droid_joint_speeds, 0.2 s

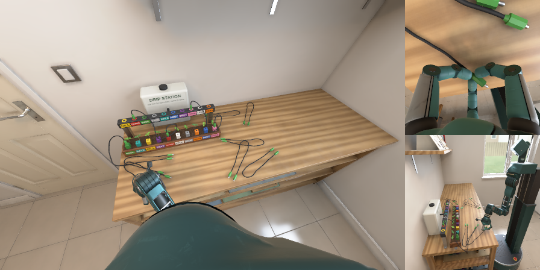R joints -27 0 128 11 -90 166, 365 172 14, 0 0 -100, -70 -71 0, 9, tips 0 -11 132, 12 7 136, -12 7 136. Torso joints 638. Base. Camera 104 -19 708, 62 -15 -77, -24 -97 0

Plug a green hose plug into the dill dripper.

[0.01, 0.14, 0.20, 0.01, -0.34, 0.06, 1.00, 0.000, 0.008, -0.001, 0.000, 0.000, 0.000, 0.000, 0.000, 0.000, 0.000, 0.000, 0.000, 0.00]
